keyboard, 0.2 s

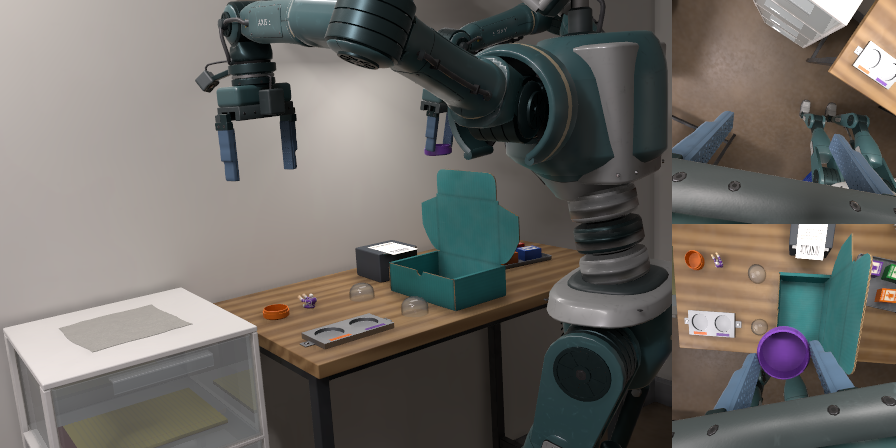R 210 148 1566, -16 98 13, 65 0 76, 57. L -120 116 1086, 0 100 0, 64 0 77, 110. Base. Camera 501, -2 19 98, 100 8 0

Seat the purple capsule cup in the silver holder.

R> x2 B 18 -1 7.1
